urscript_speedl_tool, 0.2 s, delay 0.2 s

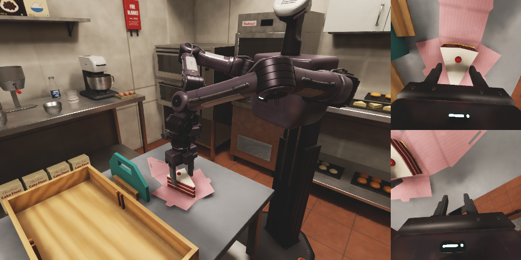R -24 464 843, 0 100 0, -33 0 95, 38. L -53 486 668, 0 100 0, 76 0 65, 67. Base. Camera 540, 0 41 91, 100 1 0

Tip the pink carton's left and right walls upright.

speedl(in_tool([0.002, -0.001, 0.001, 0.00, 0.00, 0.00]), a=5) # right
rq_move(167) # right
speedl(in_tool([-0.019, -0.075, -0.004, -0.01, 0.00, -1.27]), a=5) # left
rq_move(107) # left
set_base([0.000, 0.000, 0.00])
